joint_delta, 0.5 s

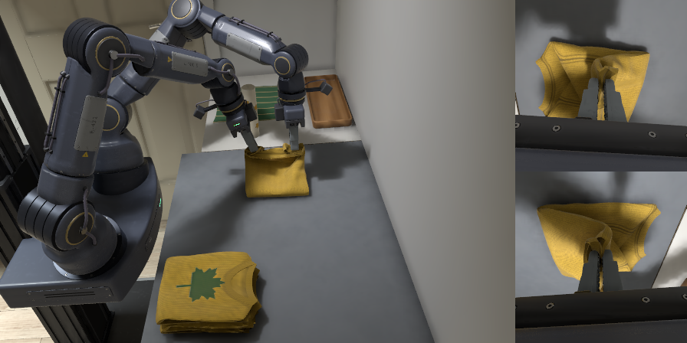R joints -59 49 -17 87 -19 49 55, 443 126 886, 30 0 -95, -4 100 -1, 4. L joints 10 47 37 76 -41 74 -143, 552 121 885, 0 -11 -99, 4 -99 11, 7. Torso joints 422. Base. Camera 495 -839 1538, -4 79 -61, 100 -1 -8

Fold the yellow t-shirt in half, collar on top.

R496569507461506478520496 L553510493524496456466499 B500500500
